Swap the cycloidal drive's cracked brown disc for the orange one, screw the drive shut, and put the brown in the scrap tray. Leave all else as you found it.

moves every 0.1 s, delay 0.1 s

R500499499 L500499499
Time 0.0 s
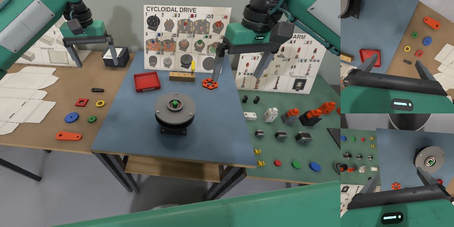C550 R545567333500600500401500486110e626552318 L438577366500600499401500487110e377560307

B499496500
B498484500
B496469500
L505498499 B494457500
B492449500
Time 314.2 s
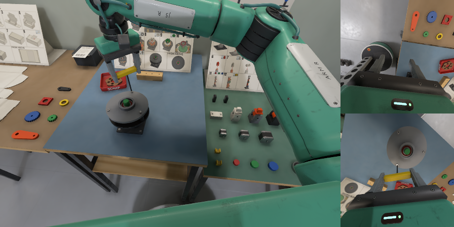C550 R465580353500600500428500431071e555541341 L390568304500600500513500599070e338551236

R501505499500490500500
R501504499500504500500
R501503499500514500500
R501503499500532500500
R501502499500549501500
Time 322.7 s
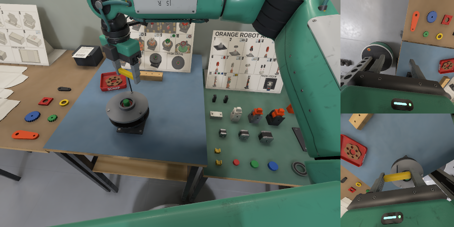C550 R465581353500600500576500435071e557523336 L390568304500600500513500599070e338551236

R501501498500534500500
R501501499500512500500
hold
hold
R502497499500496500500
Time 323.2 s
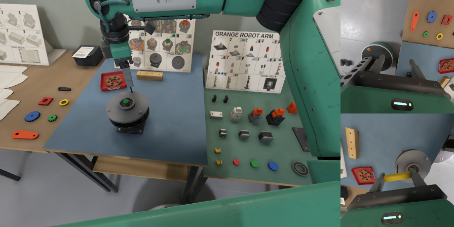C550 R465581353500600501532500405071e556520335 L390568304500600500513500599070e338551236

R502493499500489500500
R501493499500470500500
R501497500500451499500
R501500500500443499500
R500499500500442499500
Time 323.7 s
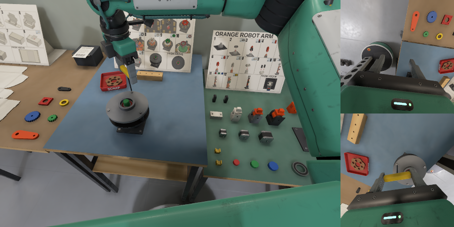C550 R465580353500600500570500428071e557522336 L390568304500600500513500599070e338551236

R501499500500442499500
R501499499500442499500
R501499499500442500500
R501499499500442500500
R501500499500441499500e498508502
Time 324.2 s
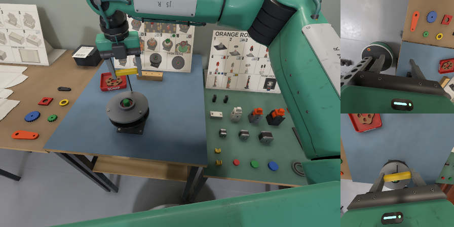C550 R465580353500600500591500542071e557531339 L390568304500600500513500599070e338551236

R500499499500441499500
R500499499500442499500
R501499499500442500500
R501499498500441500500
R501500498500441499500
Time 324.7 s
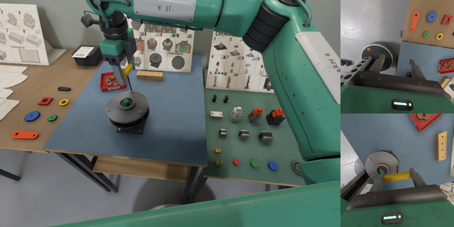C550 R465580353500600500514500599071e556534339 L390568304500600500513500599070e338550236

R501500498500442499500
R501499499500442499500
R501499499500442499500
R501499499500441499500
R502499498500441499500
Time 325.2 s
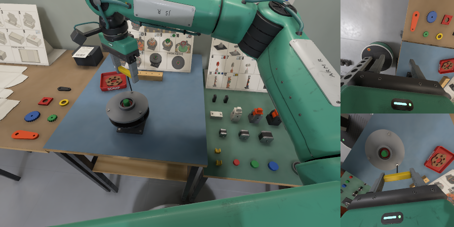C550 R465580353500600500417500555071e555539341 L390568304500600500513500599070e338550236

R502499498499442499500
R502499499499442499500
R501499499500442500500
R501500499500441500500
R502501499500446499500
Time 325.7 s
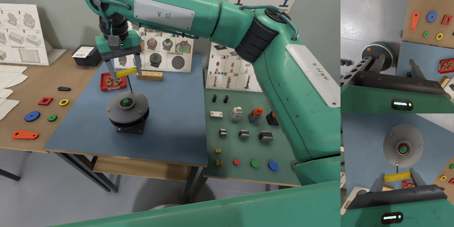C550 R465580353500600500420500439071e555543341 L390568304500600500513500599070e338550236

R501503500500467499500
R501505500
R501504499501504501500
R501503499500514501500
R501503499499532501500
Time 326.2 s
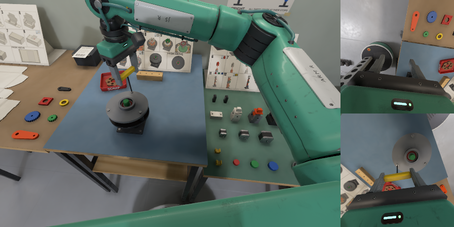C550 R465581353500600501446501416071e555544342 L390568304500600500513500599070e338551236

R501502499500550500500
R501501499500557500500e500494499
R501501499500559501500
R501501499500559501500
R501501499500559501500
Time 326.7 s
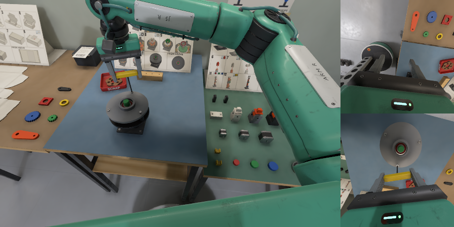C550 R465581353500600500401500485071e555542341 L390568304500600500513500599070e338551236

R501501500500559501500
R501501500500559500500
R501501500500559500500
R501501500501559501500
R502501500501559501500e501491498
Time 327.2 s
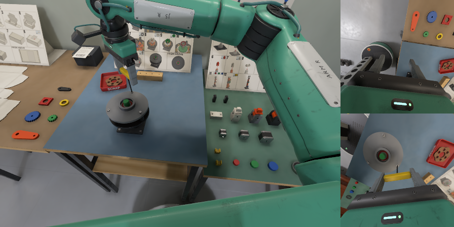C550 R465581353500600499442501582071e555539341 L390568304500600500513500599070e338551236

R502501500501559501500
R502501500500559500500
R502501500500559500500
R502501499501559500500
R502501499501559500500
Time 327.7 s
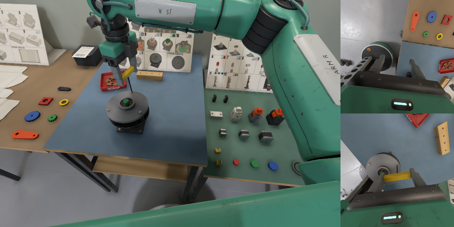C550 R465581353500600499548501588071e556535340 L390568304500600500513500599070e338550236

R502501499500559500500
R502501499500559501500
R502501499500559501500e499488497
R502501499500559500500
R501501499500559500500
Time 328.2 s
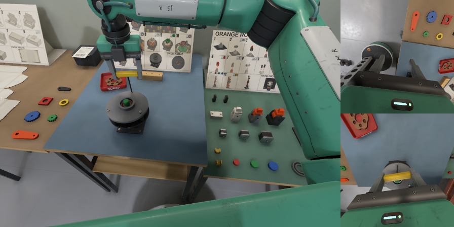C550 R465582353499600500600501495071e557529338 L390568304500600500513500599070e338551236

R501501498500558500500
R501501498500559501500
R501501498500555501500
R501501498500534500500
hold
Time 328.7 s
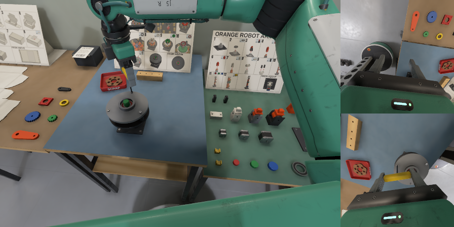C550 R465582353500600500542500409071e557523336 L390568304500600500513500599070e338551236

R501501499500502500500
hold
hold
R502497499500496500500
R501493499500489500500
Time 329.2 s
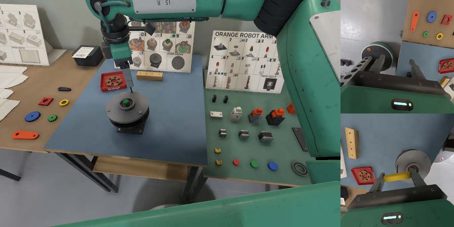C550 R465582353500600500532500405071e556522336 L390568304500600500513500599070e338551236

R501493499500470500500
R501496499500451499500
R502500500500443499500
R501500500500442500500
R501499500500442499500
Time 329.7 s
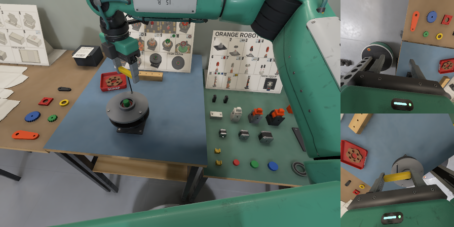C550 R465580353500600500584500446071e557526337 L390568304500600500513500599070e338551236

R500499500500442499500
R500499499500442500500
R501499499500441500500
R501499499500441499500
R500499499500442499500
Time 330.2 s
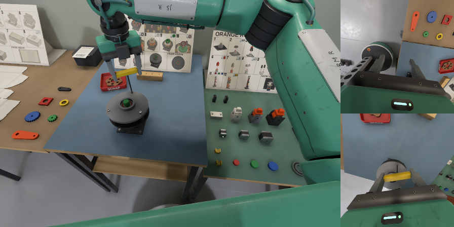C550 R465580353500600500585500552071e557533339 L390568304500600500513500599070e338551236

R500500498500442500500
R501500498500442500500
R502499499500442500500
R501499499500442499500
R501499498500442499500
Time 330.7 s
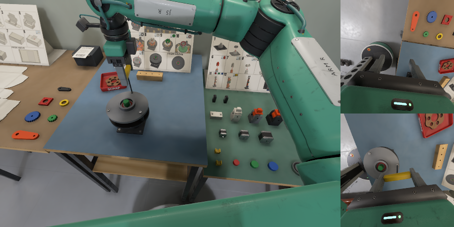C550 R465580353500600500480500598071e556538340 L390568304500600500513500599070e338551236

R501499498500441499500
R502499499500441499500
R501499499500442499500
R501499499500442500500
R502499499500441500500
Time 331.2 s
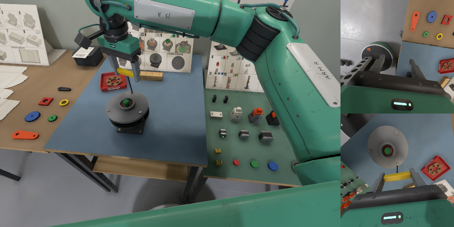C550 R465580353501600500406501535071e555541341 L390568304500600500513500599070e338551236

R502499499500441499500
R502499499500442499500
R501500499500442499500
R501501499500446499500
R501503499500466499500
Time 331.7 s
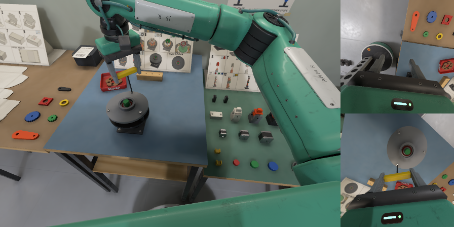C550 R465580353500600500428500431071e555544341 L390568304500600500513500599070e338551236

R502505499500489500500
R502504499500504500500
R501501499500513500500
R501501499500529500500
R501501499500544501500
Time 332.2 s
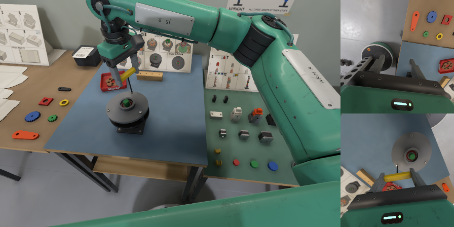C550 R465582353500600500443501418071e555546342 L390568304500600500513500599070e338551236

R501502499500550501500e500494499
R501502499500551501500
R501502499500551500500
R501501499500549500500
R501501499500531500500
